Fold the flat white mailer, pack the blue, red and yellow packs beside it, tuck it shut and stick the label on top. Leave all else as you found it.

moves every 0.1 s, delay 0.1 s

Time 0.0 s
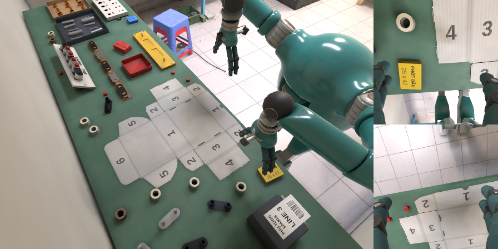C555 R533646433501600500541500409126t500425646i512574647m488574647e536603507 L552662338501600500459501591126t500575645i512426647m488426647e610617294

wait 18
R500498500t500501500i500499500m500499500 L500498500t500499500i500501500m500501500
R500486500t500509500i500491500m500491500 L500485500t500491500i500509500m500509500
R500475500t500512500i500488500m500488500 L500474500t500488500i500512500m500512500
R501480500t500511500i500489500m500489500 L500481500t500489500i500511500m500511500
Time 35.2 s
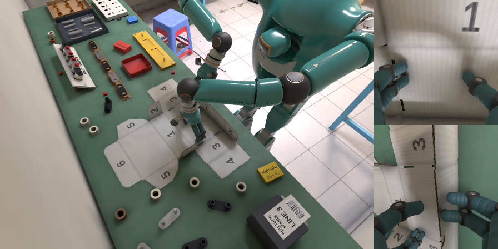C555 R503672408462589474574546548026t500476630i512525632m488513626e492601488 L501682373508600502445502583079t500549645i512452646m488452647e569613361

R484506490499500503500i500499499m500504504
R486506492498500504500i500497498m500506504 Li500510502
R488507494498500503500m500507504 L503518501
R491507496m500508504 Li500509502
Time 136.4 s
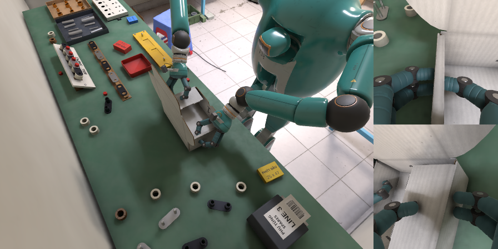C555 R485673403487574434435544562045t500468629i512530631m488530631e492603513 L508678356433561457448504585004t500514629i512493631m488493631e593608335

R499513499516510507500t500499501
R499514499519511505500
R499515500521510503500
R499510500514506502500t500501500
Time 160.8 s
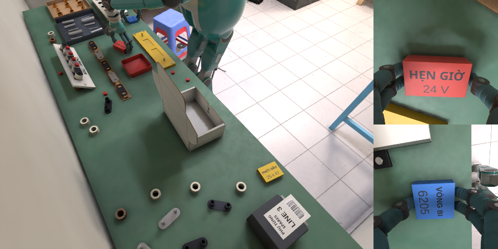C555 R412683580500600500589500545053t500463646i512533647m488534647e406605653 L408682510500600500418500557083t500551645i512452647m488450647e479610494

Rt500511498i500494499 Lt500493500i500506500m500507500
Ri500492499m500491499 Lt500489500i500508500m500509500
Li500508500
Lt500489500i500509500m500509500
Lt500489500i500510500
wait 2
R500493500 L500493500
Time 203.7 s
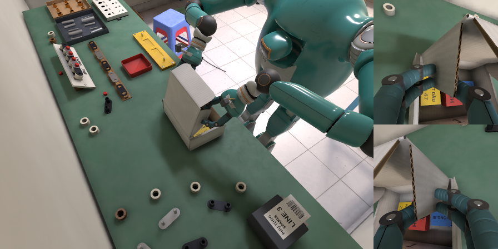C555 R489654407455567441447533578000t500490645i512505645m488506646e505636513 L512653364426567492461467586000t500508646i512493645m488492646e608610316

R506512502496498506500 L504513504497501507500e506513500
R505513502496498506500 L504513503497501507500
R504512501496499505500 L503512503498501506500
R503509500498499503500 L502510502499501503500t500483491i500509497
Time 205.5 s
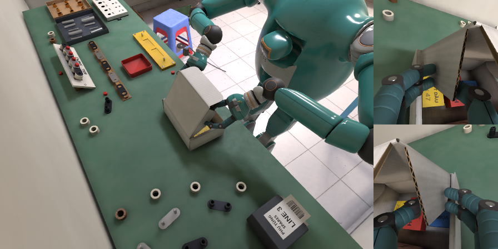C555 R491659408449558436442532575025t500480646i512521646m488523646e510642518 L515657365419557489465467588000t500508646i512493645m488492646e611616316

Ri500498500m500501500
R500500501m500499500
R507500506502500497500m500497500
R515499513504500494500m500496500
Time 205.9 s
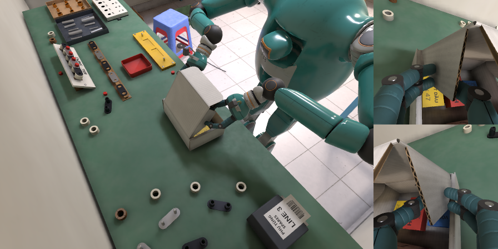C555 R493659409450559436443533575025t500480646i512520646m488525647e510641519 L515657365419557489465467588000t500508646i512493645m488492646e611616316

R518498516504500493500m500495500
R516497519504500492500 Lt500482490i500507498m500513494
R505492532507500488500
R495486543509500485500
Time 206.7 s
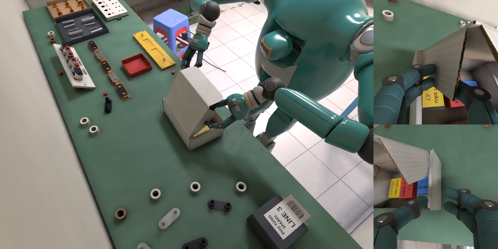C555 R498654427466576445450535579022t500480646i512520646m488519646e509629531 L515657365419557489465467588000t500508646i512493645m488492646e611616316

hold
R498497501501504498500t500496500i500504500m500504500 Li500506499
R496491502502508494500t500487500i500512500m500513500
R493483502503515489500t500482500i500518500m500518500
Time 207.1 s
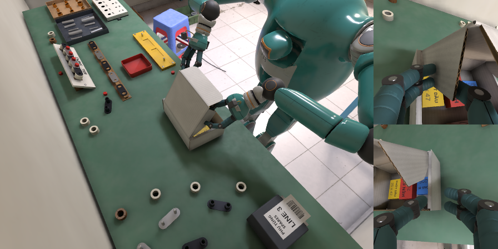C555 R497652427466579448456535583030t500476646i512523646m488523647e508628529 L515657365419557489465467588000t500508645i512493645m488492646e611616316

R490477503505521485500m500515500
R489473504506524483500
R488472504507525482500
R488473502507525482500e487466474
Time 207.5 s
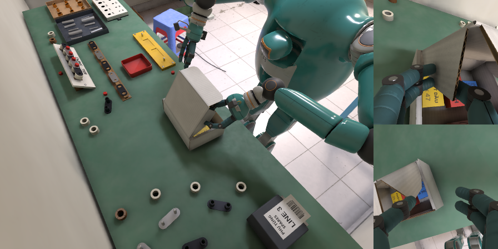C555 R493641429472590467496533594058t500462646i512537646m488537647e502620517 L515657365419557489465467588000t500508645i512493645m488492646e611616316

R488476499507525483500e489456479
R489483493507527484500e492455477
R491489486508528485500e494459470
R491493481509527486500e497462465
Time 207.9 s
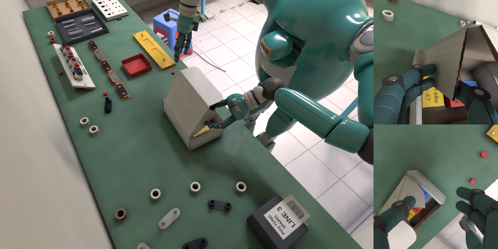C555 R489633427486598487540518590059t500461646i512538646m488538646e498601506 L515657365419557489465467588000t500508645i512493645m488492646e611616316

R491497479509527487500e500466462
R491497479509528487500e503468461
R492498478509527487500e506473459
R496498475508524489500e507484457
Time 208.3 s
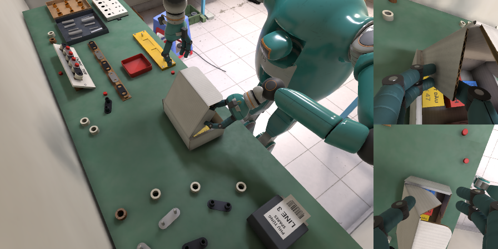C555 R486632418505600504574494567059t500461646i512538646m488538646e499587488 L515657365419557489465467588000t500508645i512493646m488492646e611616316

R502499471506519492500e509490457
R511502464504512495500e512492458
R519502460502506497500
R522506461501502497500
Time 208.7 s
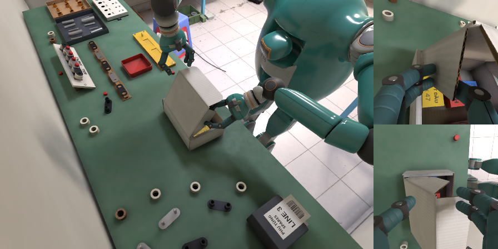C555 R491632403515598509585483550059t500461646i512538646m488538646e504584469 L515657365419557489465467588000t500508645i512493646m488492646e611616316

R522509466502500496500
R518513476504500493500 Lt500481490i500505500
R514516486506500490500
R508515493505500491500
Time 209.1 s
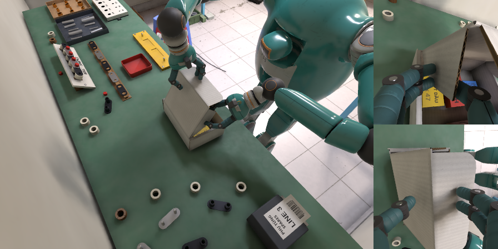C555 R500637393525596515583470548059t500461646i512538646m488538646e511588454 L515657365419557489465467588000t500508645i512493646m488492646e611616316

R505510497503500494500
R502505499501500497500
hold
hold
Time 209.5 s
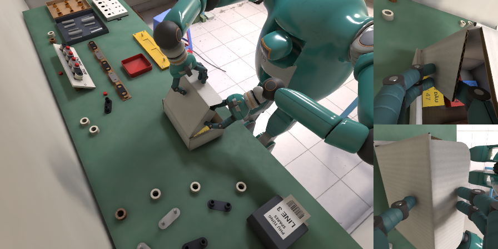C555 R501639392531594518581465547060t500461646i512538646m488538646e513591450 L515657366419557489465467588000t500508645i512493646m488492646e611616316

L500500500500500500500
hold
Li500507498
hold
Lt500484491i500506498m500512494
Rt500500499 Lt500493497i500502499m500505498
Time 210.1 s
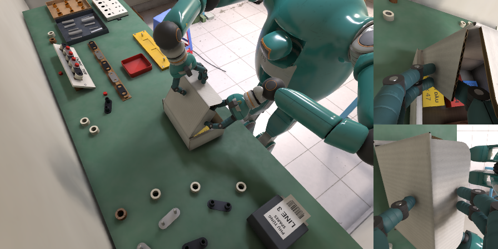C555 R501639392530594518581465547060t500461645i512538646m488538646e513591450 L515657366419557489465468588000t500508646i512492646m488491646e611617316

Lt500501500i500499500m500499500
Ri500499501 Lt500502500i500498500m500498500
L499501500t500503500i500497501m500497500
Lt500504500i500496501m500496500
Lt500510500i500489500m500490500
Rt500500501 Li500489500m500489500
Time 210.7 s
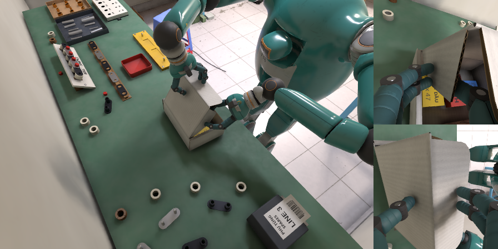C555 R501639392531594518581465547060t500461645i512538647m488538646e513591450 L515657366419557489465468588008t500512646i512488647m488487647e611617316

Li500492499m500490499
Li500498500m500494500
Ri500500499 Lm500497500
hold
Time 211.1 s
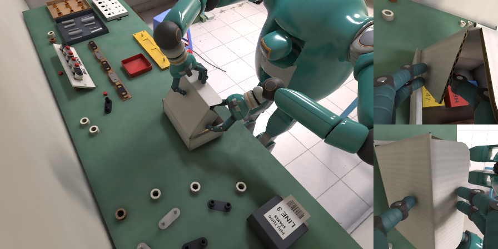C555 R501639392531594518581465547060t500461646i512538647m488538647e513591450 L515657366419557489465468588025t500520646i512480647m488476646e611617316

L501500500i500501500m500503500
Ri500499500 L508500502502501497500m500504500
L516500506503501494500
L521499508504500493500m500503500
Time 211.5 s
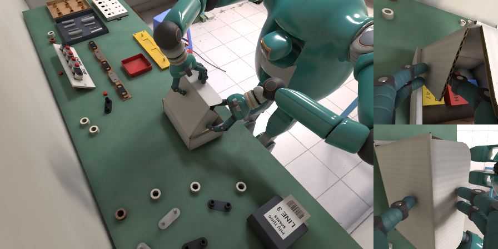C555 R501639392530594518581465547061t500461646i512538646m488538646e513591450 L517657366420560491465467588024t500520646i512481647m488478646e612615316

Rt500501500 L524499507504500492500m500503500
L529493491506500489500
R501501500 L536485474508500485500
R503504501498500505500 L534480463506502480500
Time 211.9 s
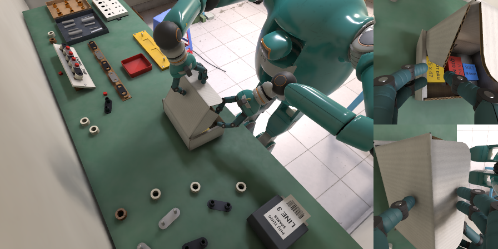C555 R501639392531594518581465547060t500461646i512538647m488538646e513591450 L529655365430571496460466585022t500520646i512481647m488481646e623604312

R506509503494500511500 L527480462503504478500
R508514505492500513500 L520480465502505478500
R508516506491500514500 L518482468501505480500
R506515504492500512500 L514487475501504484500e503485502
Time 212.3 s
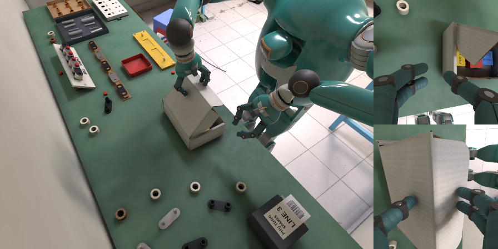C555 R503643393515598509585482549060t500461646i512538647m488538646e505590464 L541647350455589503455475586022t500520646i512481647m488481646e633590313

R504514502495500509500 L509492484500503489500
R503513501496500507500 L505496493500502494500
R502513501496499507500
R503515502495499508500
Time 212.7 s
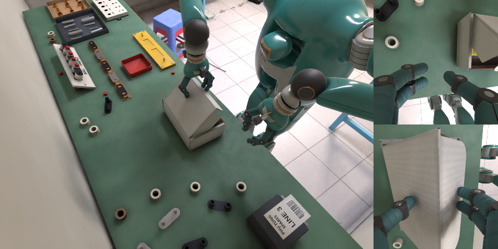C555 R505649394501600501587499550060t500461646i512538647m488538646e503590469 L546644344468595505456480587022t500520646i512481647m488481646e633588313

R504518502495500509500
R504519502494500510500i500498500
R503517502494500510500
R503513501496500508500t500499500m500498500
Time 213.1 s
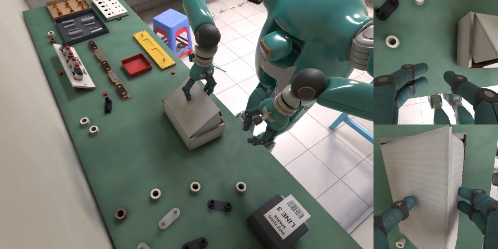C555 R506656395487599492585515550061t500462645i512539647m488539647e501592474 L546644344468595505456480587022t500520646i512481647m488481646e633588313

R502511501497500505500 L499500499
R501508500498500503500i500496500m500497500
hold
hold
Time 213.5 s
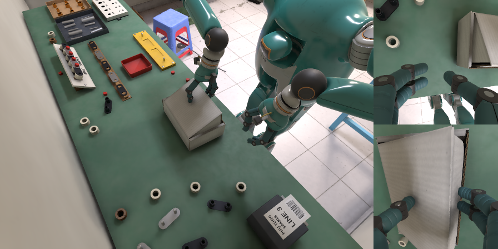C555 R508659395480597488584524549062t500460645i512539647m488539647e501593475 L545644344468595505455480587022t500520646i512481647m488481646e633588313

R500501501503500497500i500496500m500497500
R502500502504500494500
R502500501505500491500i500496500m500497500
R502502501506500490500t500503500m500499500
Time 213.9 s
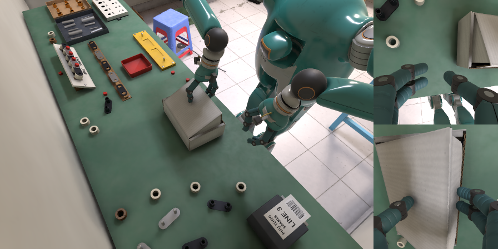C555 R508659396485598491585518549061t500458645i512537647m488537647e501593474 L545644344468595505455480587022t500520646i512481647m488481646e633588313

R502503502507500489500i500501500m500501500
R502503502507500489500t500504500i500502500m500502500
R503506502507499490500t500505500
R504509502506499491500t500505500i500502500
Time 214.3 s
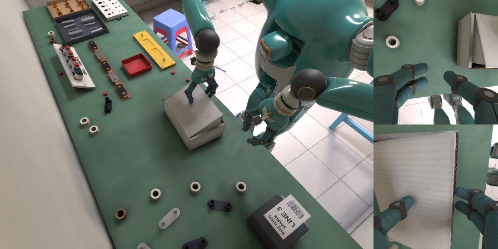C555 R509659396499600499587501550061t500458645i512537647m488537647e501595471 L545644344468595505455480587022t500520646i512481647m488481646e633588313

R503512502t500505500
R503512501t500505500
R503511501501500499500t500505500
R502509501
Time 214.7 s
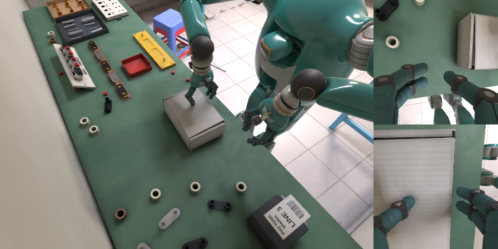C555 R510663397505600503586494550060t500461646i512538647m488538647e502598471 L545644344468595505455480587022t500520646i512481647m488481646e633588313

hold
R500503500
Rt500502500
Rt500501500
R501501501t500506500i500496500m500496500
R501495501t500505500i500495500m500495500 L500500496501497502500
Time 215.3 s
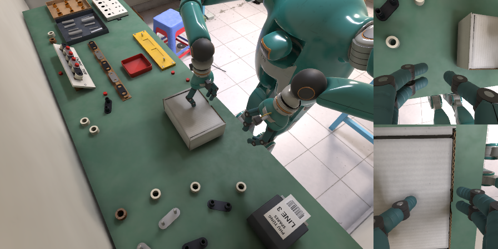C555 R511665397505600503586495550058t500463645i512538647m488538647e501599471 L545644344468595505455480587022t500520646i512481647m488481646e633588313

R500485501t500505500i500495500m500495500 L500500492503493504500
R498470505500498500500t500505500i500495500m500495500 L500500485506487507500
R497462512500496500500t500505500i500495500m500495500 L499500478509481510500
R495463525499493501500t500505500i500495500m500495500 L499500474510477512500
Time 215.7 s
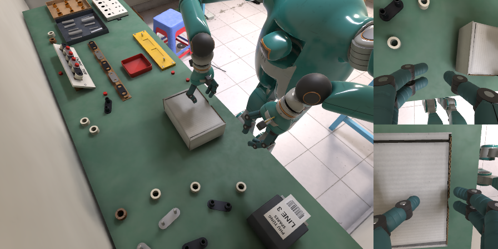C555 R510656399505600503585494552046t500469646i512532647m488532647e501593474 L545644339460591506445471578022t500520646i512481647m488481646e641587313

R494468537499489502500t500505500i500495500m500495500 L499501473511476513500
R492474545499487503500t500505500i500495500m500495500 L498502474511476513500
R492479548499486503500t500505500i500495500m500495500e498484550 L498504473511476513500
R491489550499486503500t500505500i500495500m500495500 L499508473511476513500
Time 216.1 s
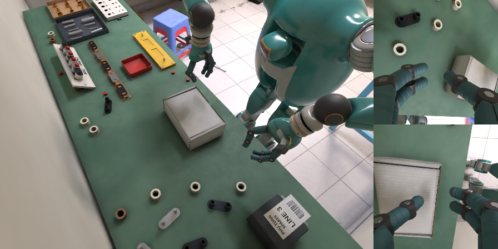C555 R507643416501600501576499565034t500475646i512526647m488526647e499585493 L544644327441581502430448548022t500520646i512481647m488481646e652586315

R491499550499485503500t500505500i500495500m500495500 L499511473511476513500
R491507550499485502500t500505500i500495500m500495500 L498513474511476513500
R492510547499487502500t500505500i500495500m500495500 L498514474511476513500
R494509536500490502500t500505500i500495500m500495500 L498515476511477512500
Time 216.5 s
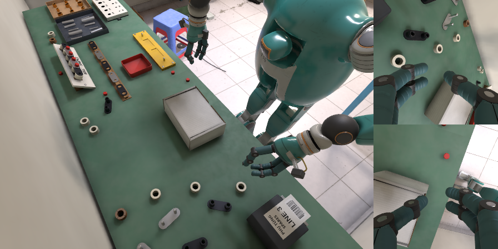C555 R503643437497600498560503580022t500481645i512521647m488521647e501586517 L543649315428568490431429512022t500520646i512481647m488481646e656588316

R496506522500493501500t500505500i500495500m500495500 L498513478510479511500
R498503510t500505500i500495500m500495500 L498510482508484508500
Rt500505500i500495500m500495500 L498506489505490505500
Rt500505500i500495500m500495500 L499503495502495503500
